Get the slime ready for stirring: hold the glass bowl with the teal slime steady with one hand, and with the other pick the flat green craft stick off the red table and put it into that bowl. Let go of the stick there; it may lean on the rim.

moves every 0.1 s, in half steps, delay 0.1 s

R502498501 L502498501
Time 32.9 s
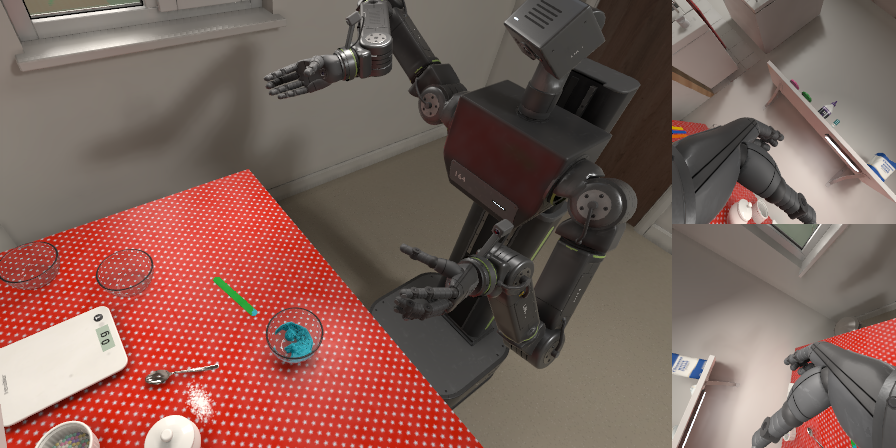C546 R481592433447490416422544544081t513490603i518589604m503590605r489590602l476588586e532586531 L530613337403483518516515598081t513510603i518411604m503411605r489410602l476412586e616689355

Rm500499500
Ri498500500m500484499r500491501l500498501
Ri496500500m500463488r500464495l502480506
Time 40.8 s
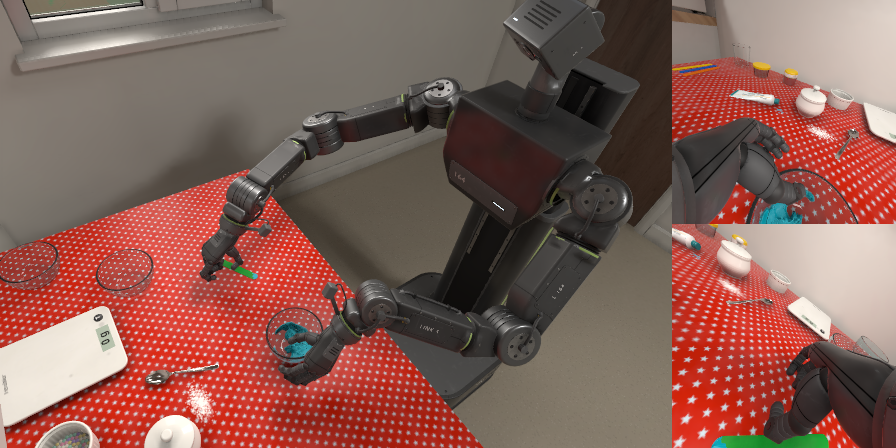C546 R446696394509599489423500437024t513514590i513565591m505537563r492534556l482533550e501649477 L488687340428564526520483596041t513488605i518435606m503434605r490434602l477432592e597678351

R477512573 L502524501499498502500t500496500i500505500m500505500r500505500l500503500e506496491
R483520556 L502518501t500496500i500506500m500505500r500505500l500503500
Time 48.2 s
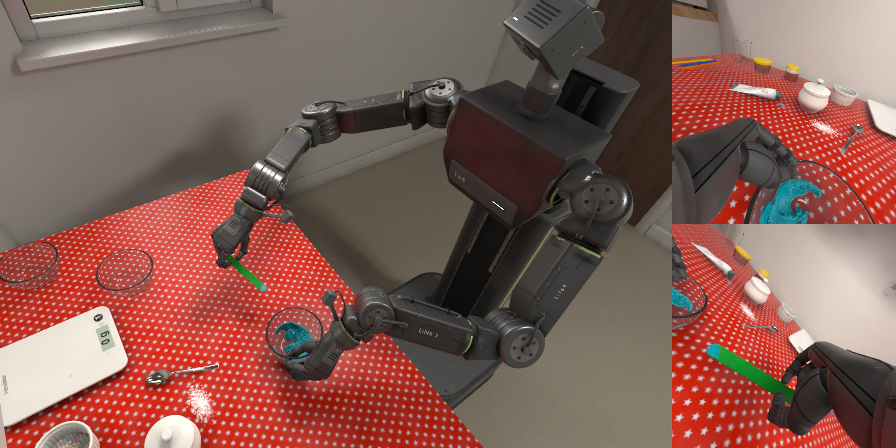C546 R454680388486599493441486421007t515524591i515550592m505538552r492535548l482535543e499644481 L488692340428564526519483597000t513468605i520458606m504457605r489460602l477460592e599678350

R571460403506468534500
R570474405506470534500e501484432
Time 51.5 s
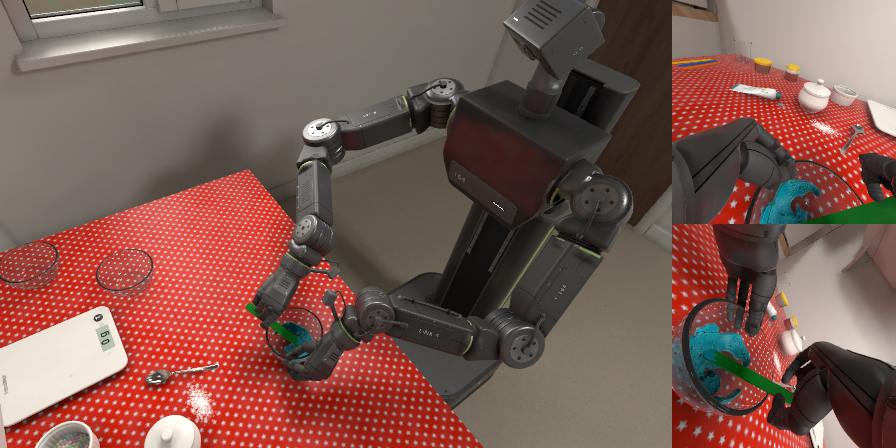C546 R475687359456589489474476406009t514523591i515552592m505538552r491536547l482535543e501646461 L488692340427564526519483597000t513468604i517457606m504457605r489460602l477460592e599678350

R521412539483492502500t499495499m500499507r500499506l501498505
R521410563470486503500m500500505r500499504l500499503
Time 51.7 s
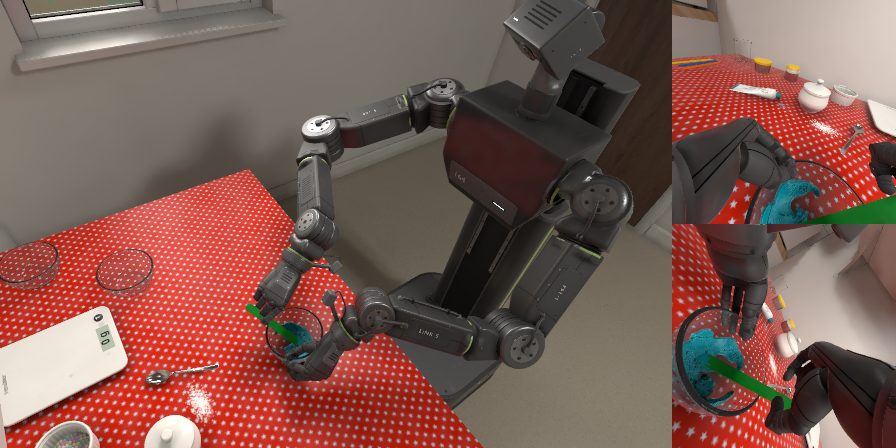C546 R476682360455589487475474407016t514518591i514557592m505537556r491535549l482534544e500644463 L488692339427564526519483597000t513468604i517457606m504457605r489460602l477460592e599678350

R517422585462480503500m500501504r500500503
R514436599456478503500m500500503r500500502l500500501
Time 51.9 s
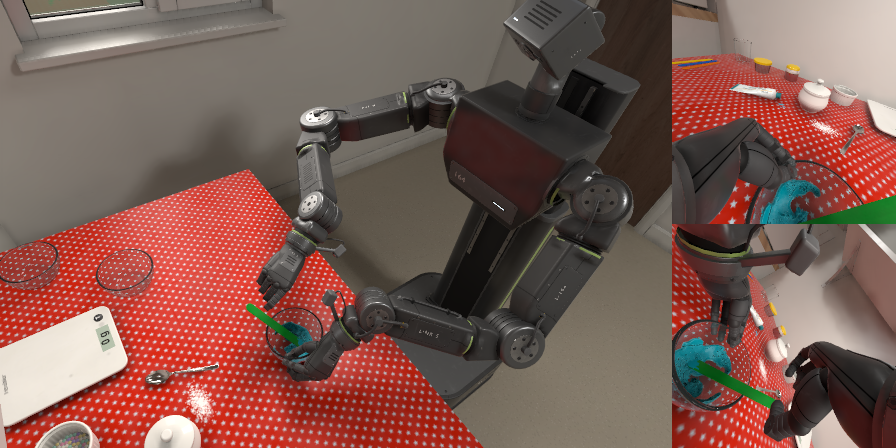C546 R478673364455587479478467408021t513516590i514562591m505536559r491534552l482533547e498642470 L488692340427564526519483597000t513468604i517457606m504457605r489460602l477460592e599678350

R511448602455478505500l501500501
R510462587460480504500r500500502
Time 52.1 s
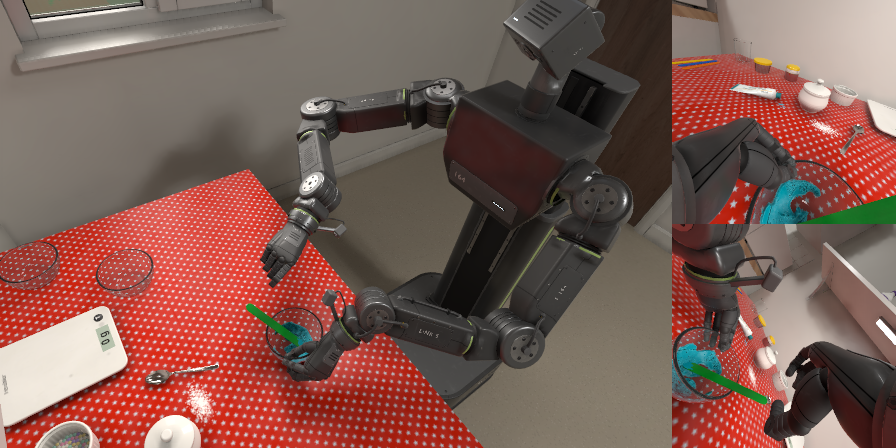C546 R479667372456583465485455412021t513516590i514562591m505537561r491534553l481533547e499642483 L488692340427564526519483597000t513468604i517457606m504457605r489460602l477460592e599678350

R507474568468484504500l500500501
R506486541481490501500l500500501
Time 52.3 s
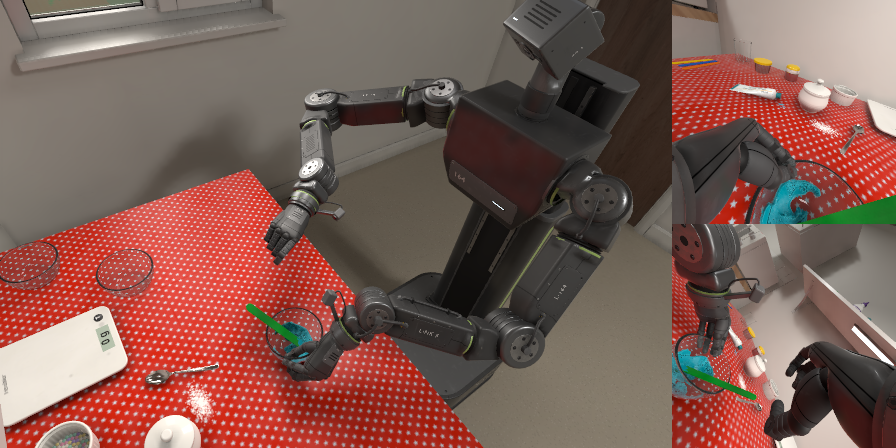C546 R480663380457577452491444418021t513516590i514563591m505536562r491534554l482533548e501643495 L488692340428564526519483597000t513468604i517457606m504457605r489460602l477460592e599678350

Rr500499501l500500501
Rl501500501
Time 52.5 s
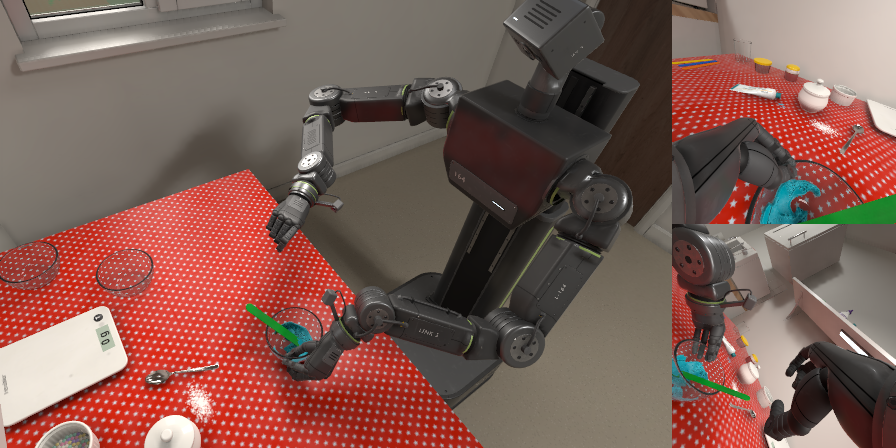C546 R480661384459573445494438422021t513516590i514563591m505536562r491534555l482533549e503644501 L488692340428564526519483597000t513468604i517457606m504457605r489460602l477460592e599678350

hold
R502498501
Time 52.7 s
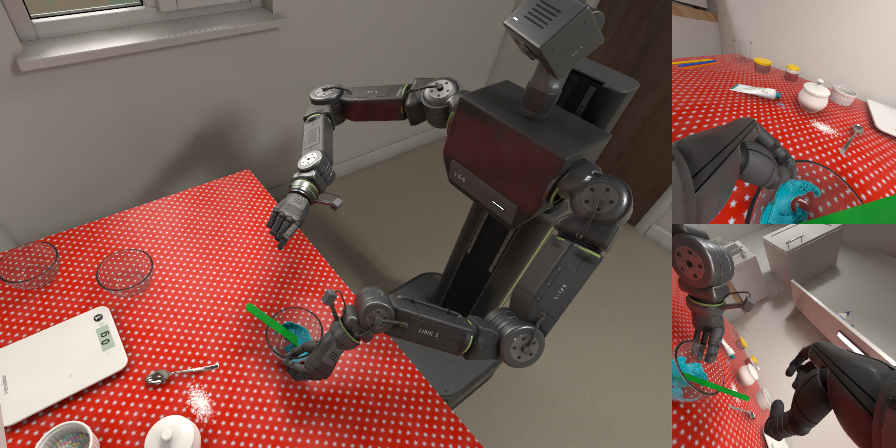C546 R480661385459572444495437423021t513516590i514563591m505536562r491534556l482533549e503644502 L488692340428564526519483597000t513468604i517457606m504457605r489460602l477460592e599678350

R502498501 Lt502489496i500507497m500502499r501501500
Lt500496499i500503499m500501500r500501500
L502500501t500501500i500499500m500499500r500499500
Lt500501500i500499500m500498500l500498500
L502498501t500502500i500498500m500498500r500497500l500497500
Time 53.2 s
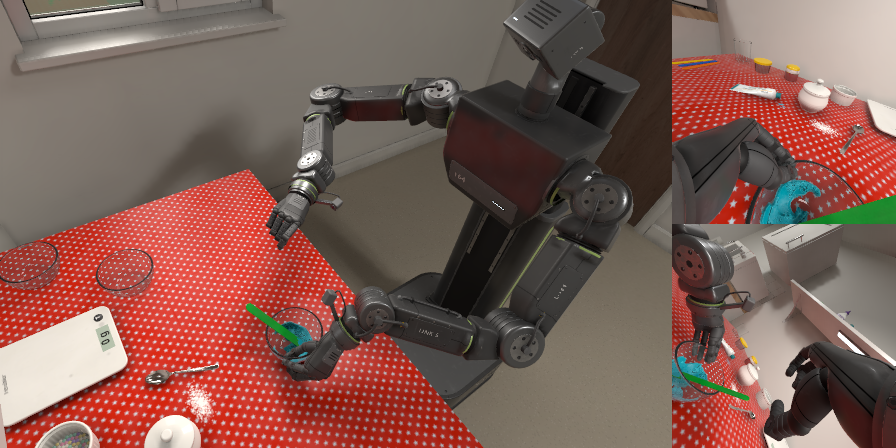C546 R480661385459572444494437423021t513516590i514563591m505536562r491534556l482533550e503644502 L488692340427564526519483597000t513469605i517456606m504456605r489460602l477460592e599678350

L502496501t500502500i500498500m500497500r500497500l500497500
L502492499t500505500i499492500m500494500r500493500l500493500
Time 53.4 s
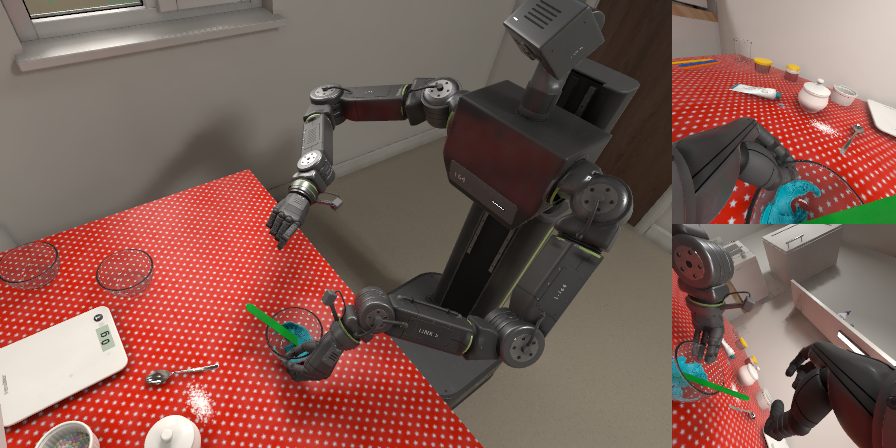C546 R480661385459572444494437423021t513516590i514563591m505536562r491534556l482533550e503644502 L488692340428564526519483597002t513470605i517455606m504455605r489459602l477459592e599678350

L503480497t500510500i500486500m500489500r500485500l499483500
L503466495t500515500i500486500m500486500r500482500l499482500
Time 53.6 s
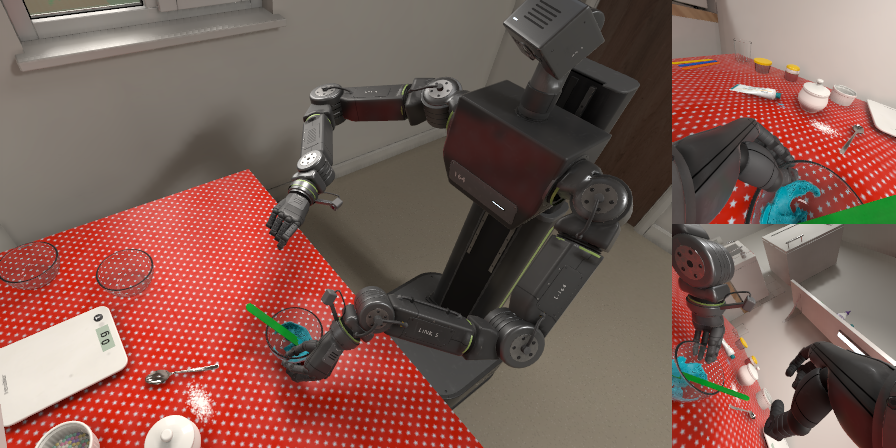C546 R480661385459572444494437423021t513516590i514563591m505536562r491534556l482533550e503644502 L488692340428564526519483597006t513472605i517453606m504453605r489456602l477456592e599678350

L507440489t500516500i501484500m500484501r500481500l499482500
L516420486t500510499m500488500l500489500
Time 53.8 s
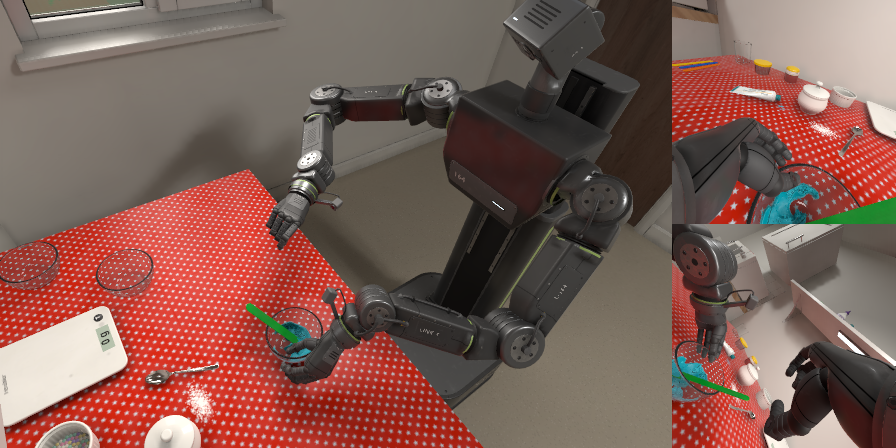C546 R480661385459572444494437423021t513516590i514563591m505536562r491534556l482533550e503644502 L488689339428564526519483597022t513479605i516443606m504445605r489445602l477444592e598677349

L539410485t500505500r500492500l501491499
L561412487e528484462
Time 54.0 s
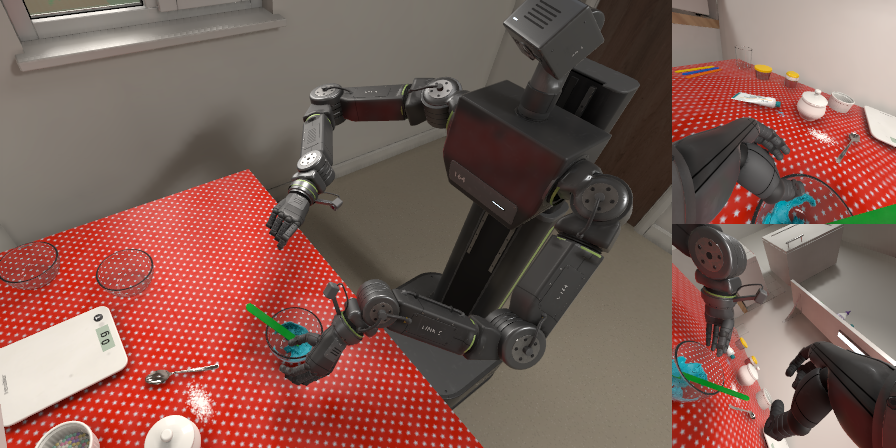C546 R480661385459572444494437423021t513516590i514563591m505536562r491534556l482533550e503644502 L489683338428564526519483597040t513488605i517435606m504435606r489435602l476435592e598676348

L584424489e548490459
L593438491l500499500e561486448
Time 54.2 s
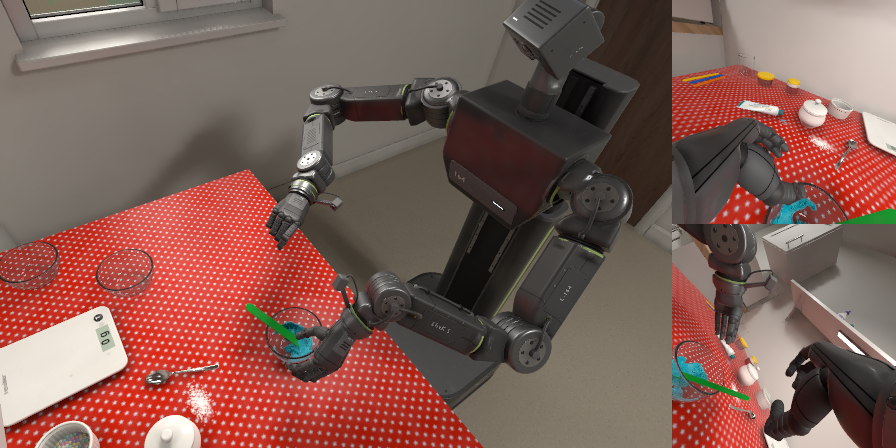C546 R480661385459572444494437423021t513516590i514563591m505536562r491534556l482533550e503644502 L494675337427564525519483597044t513489605i517433606m504433605r489432602l477431592e600674345

L584456493e566470437
L567470495e560458435
